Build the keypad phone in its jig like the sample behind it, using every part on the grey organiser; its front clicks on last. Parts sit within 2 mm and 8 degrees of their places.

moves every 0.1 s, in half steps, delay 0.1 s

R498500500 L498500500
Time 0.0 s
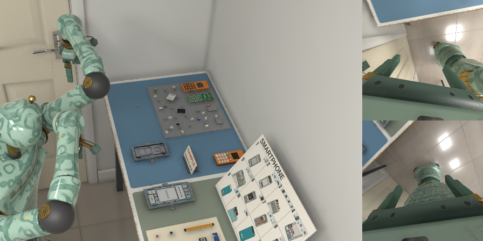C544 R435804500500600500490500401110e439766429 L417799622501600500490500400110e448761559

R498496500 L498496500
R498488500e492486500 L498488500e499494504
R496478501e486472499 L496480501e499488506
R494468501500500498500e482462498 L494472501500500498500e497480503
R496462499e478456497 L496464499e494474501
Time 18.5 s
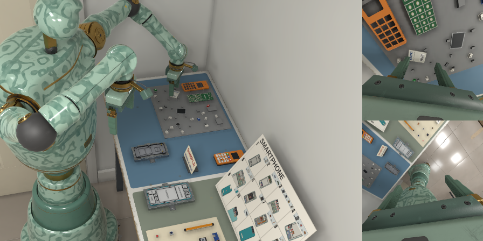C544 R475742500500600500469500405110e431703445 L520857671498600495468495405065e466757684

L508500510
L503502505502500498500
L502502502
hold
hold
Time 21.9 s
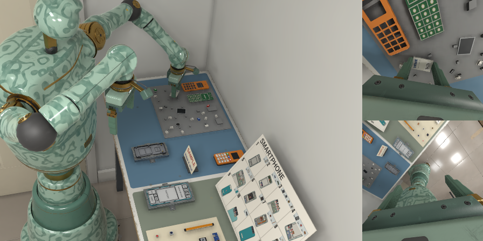C544 R475742500500600500469500405110e431703445 L521860670500600499466499406049e466759684

L477460421500520500500
L471472401500528500500
L468486388500532502500
L468496380498532502500
L468498380498532500500
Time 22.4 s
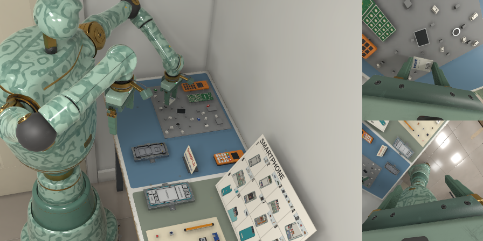C544 R475742500500600500469500405110e431703445 L512854639500600499440499420049e467760683

L466500379500532500500e530546476
L466500381500532502500
L466498381500532502500
L465500383500532500500
L466500381498532500500
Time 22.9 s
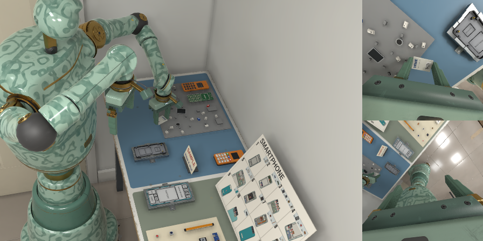C544 R475742500500600500469500405110e431703445 L503854606500600500418499442049e477776673

L466500381498532500500
L466500381500532500500
L468500388500530500500
L472506407500524500500
L478512427500520500500
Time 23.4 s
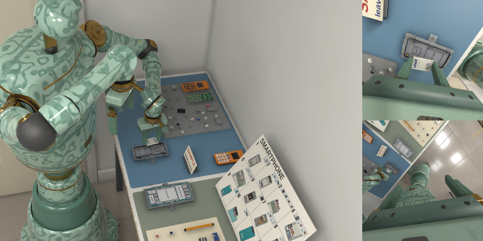C544 R475742500500600500469500405110e431703445 L495854579499600500406499465049e488792651

L486514454500514500500
L491512475
L494510488498502500500
L497506495
L500502498500502500500
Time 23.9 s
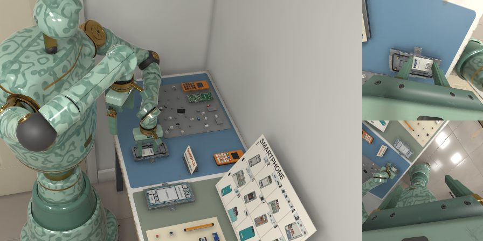C544 R475742500500600500469500405110e431703445 L493858572499600499404499472049e489796644

hold
hold
hold
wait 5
L497500505496500501500
L495500511491500502500
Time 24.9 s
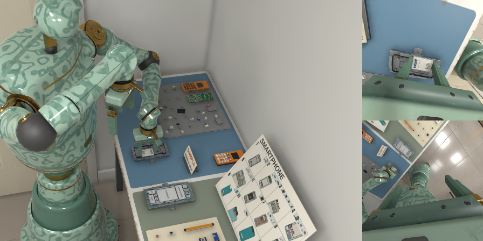C544 R475742500500600500469500405110e431703445 L493858572499600498404499472049e488796645

L492502519487500501500
L489504522483502502500
L494504519485502503500
L495502511491500502500
hold
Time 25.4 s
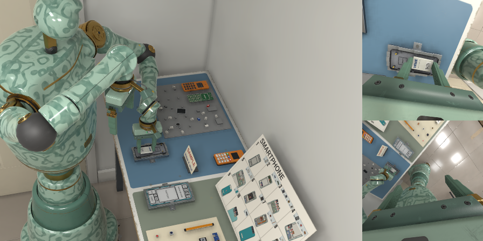C544 R475742500500600500469500405110e431703444 L491859576497599487404494474049e483794655

L500502502
L498506502
L498508502
L500508500
L500506500
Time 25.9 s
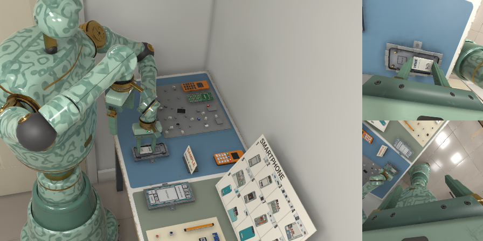C544 R475742500500600500469500405110e431703445 L491860577497599487404493473049e483794655

L498504500
hold
L502500500
hold
L502502500498500498500
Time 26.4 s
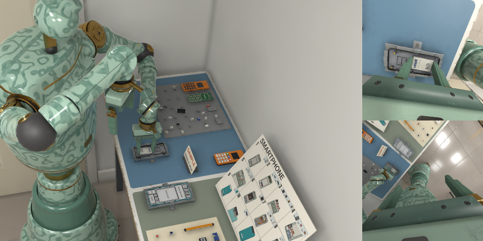C544 R475742500500600500469500405110e431703445 L491861577497599487404493473049e483794655

L502502500499500496500
L502502502501500496500
L502502502501500494500
L499502504
L499502506502500498500
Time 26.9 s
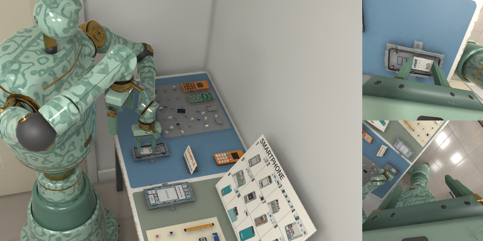C544 R475742500500600500469500405110e431703444 L491861577501599487404498473049e482795655

L499502506502500498500
L499502504502500498500
L499502504506500501500
L500502502508500502500
L500502502510500502500
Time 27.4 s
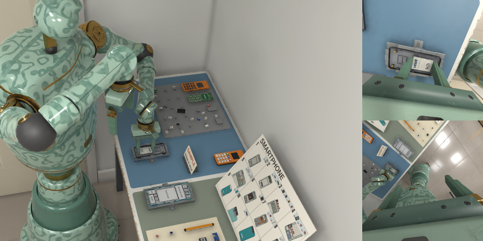C544 R475742500500600500469500405110e431703444 L491861578501600490404499473049e483795654

L500502502512500503500
L500502500510500502500
L500502500508500502510
L500502500506500501506
hold
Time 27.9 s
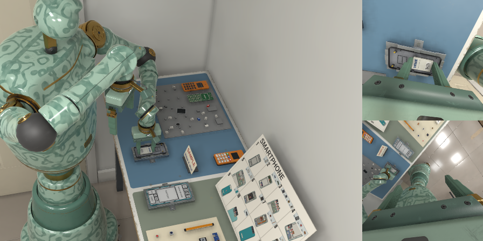C544 R475742500500600500469500405110e431703445 L491862578499600500404499473055e485796649

hold
hold
L498496500
L498494500
L497492503
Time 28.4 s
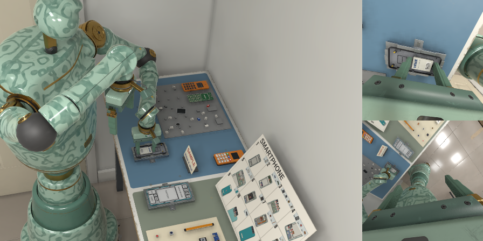C544 R475742500500600500469500405110e431703445 L491861578499600500404499473055e485796649

L496490507
hold
L499498504
L500498502500500500469
hold
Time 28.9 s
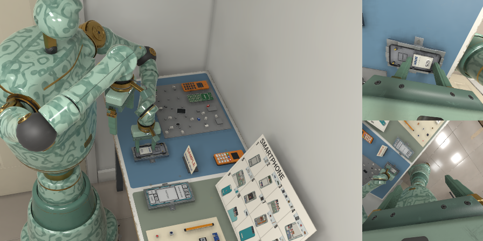C544 R475742500500600500469500405110e431703445 L490860579499600500404499473043e485795650

hold
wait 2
L498502500
L498504500
hold
L500502500
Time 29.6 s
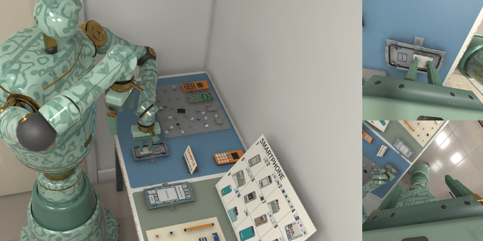C544 R475742500500600500469500405110e431703445 L490861579499600500404499473024e485796650

hold
hold
hold
L500502500
L500508500
L498512502
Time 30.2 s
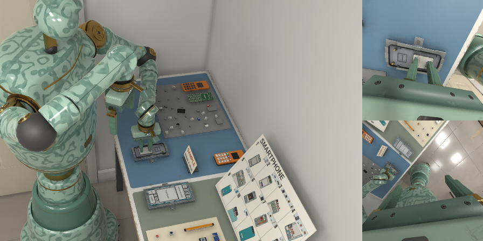C544 R475742500500600500469500405110e431703445 L490861578499600499404499473024e485796650

L498516502
L498522502
L498524502500500502500
L498526502
hold
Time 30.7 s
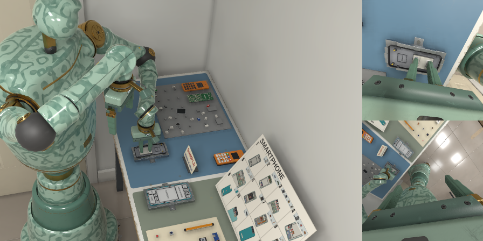C544 R475742500500600500469500405110e431703444 L490861578499600499404499473024e485796650

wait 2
L500506500
L498510502
L498500502
L500484502
L506468510500498502500
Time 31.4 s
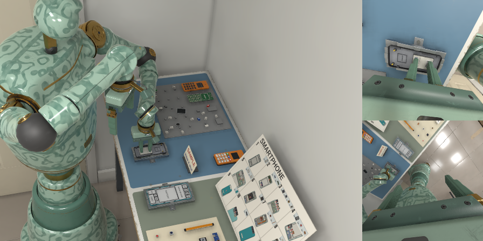C544 R475742500500600500469500405110e431703444 L490860579499600499404499473024e485795650

L516460520502496500500
L530470538502494500500
L543482555504492501500
L554492570506488501500
L560498579505488503510
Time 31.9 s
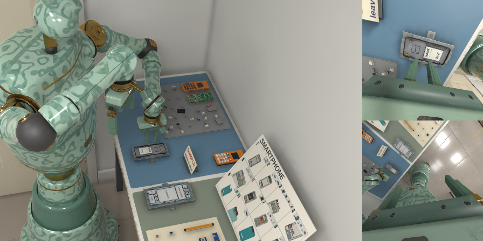C544 R475742500500600500469500405110e431703445 L500853591498600502406499466024e485786659

L563500584503488503500
L565500583504486501500
L563500582506486501500
L560500579506488501500
L550508567506490501500
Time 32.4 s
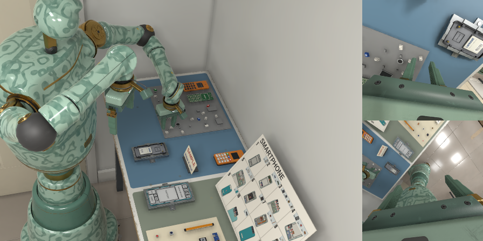C544 R475742500500600500469500405110e431703444 L516854612495600506410498456034e482778668

L538516550504492501500
L525518533502494498500
L512514517502496498500
L506508510
L501504504
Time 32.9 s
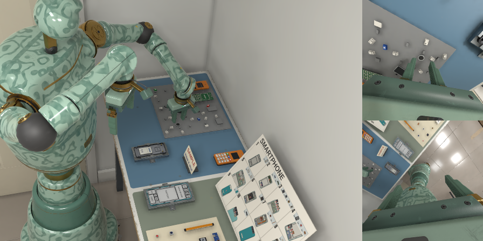C544 R475742500500600500469500405110e431703445 L524857622494600508413499450034e482778668

L500502502
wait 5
L500500500
hold
hold
L500508500500500500490
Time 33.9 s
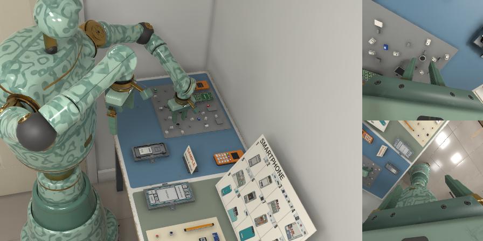C544 R475742500500600500469500405110e431703445 L524858622494600508413499450034e482778668

L498518502
L498522502
L500522502
L500518502
L498512500
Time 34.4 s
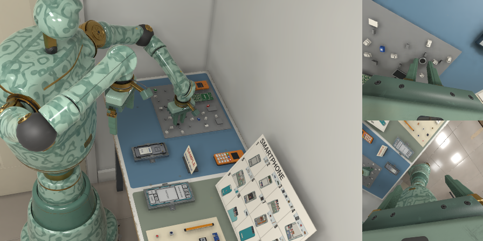C544 R475742500500600500469500405110e431703445 L524863623494600508413499450024e482781667

L498508502
hold
L500502500
L500500500500500500492
hold
